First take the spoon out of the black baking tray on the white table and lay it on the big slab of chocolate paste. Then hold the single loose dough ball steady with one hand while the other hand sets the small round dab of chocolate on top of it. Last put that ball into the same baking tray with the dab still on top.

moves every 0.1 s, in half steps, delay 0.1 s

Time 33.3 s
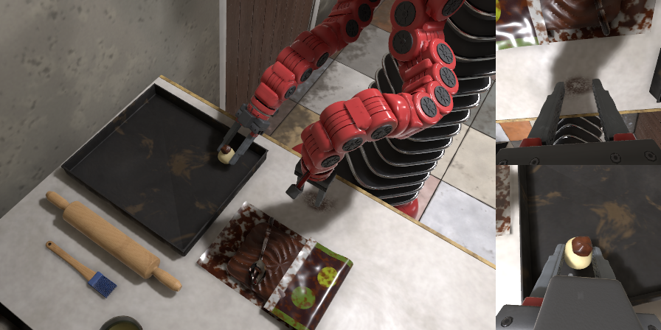C557 R493762429446572456436500577038e567706493 L544746390505600507418500557040e587680401

hold
hold
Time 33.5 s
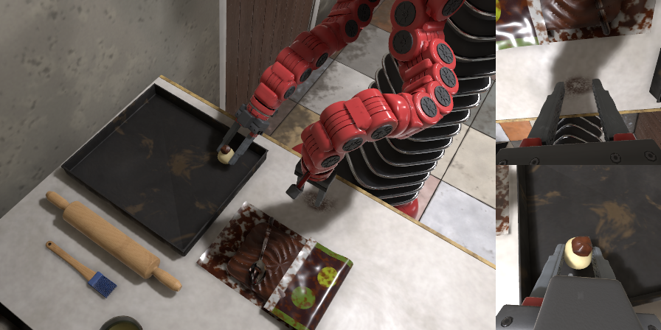C557 R493762429446572456436500577038e567706493 L544746390505600507418500557040e587680401

R501510502
R501522502
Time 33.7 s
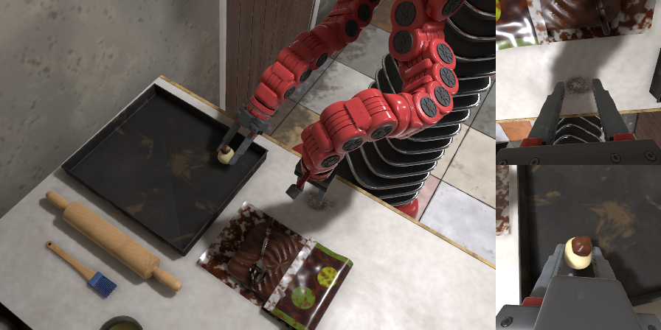C557 R493762429446572456436500577038e566706493 L544746390505600507418500557040e587680401

R502528503
R504522502
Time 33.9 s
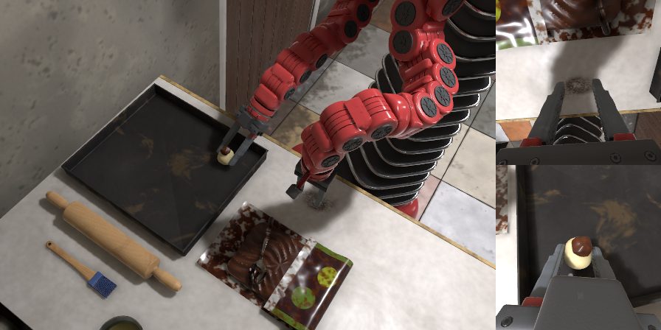C557 R493765429446572456436500577038e565707494 L544746390505600507418500557040e587680401

R504512502
R501504502500500500524
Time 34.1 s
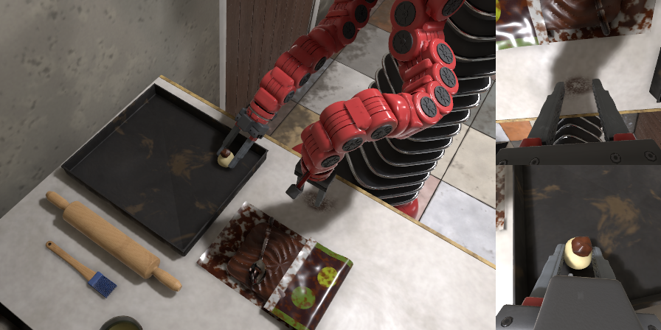C557 R493767429446572456436500577038e565708494 L544746390505600507418500557040e587680401

hold
R501498502
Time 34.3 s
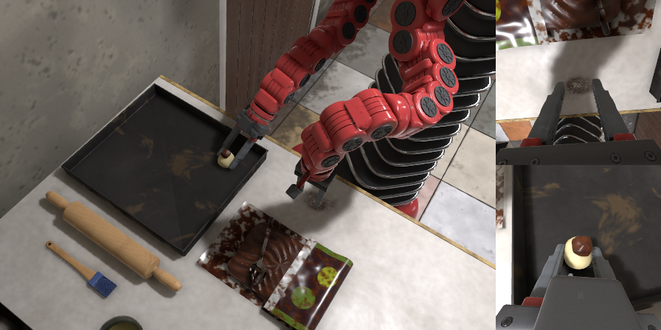C557 R493768429446572456436500577049e565708494 L544746390505600507418500557040e587680401

hold
R505494504
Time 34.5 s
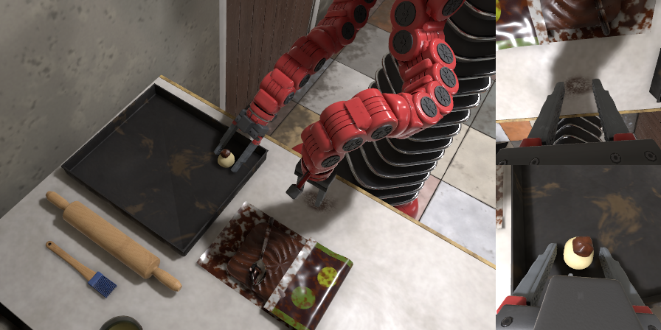C557 R493768429446572456436500577062e565708494 L544746390505600507418500557040e587680401

R512482509
R522468518
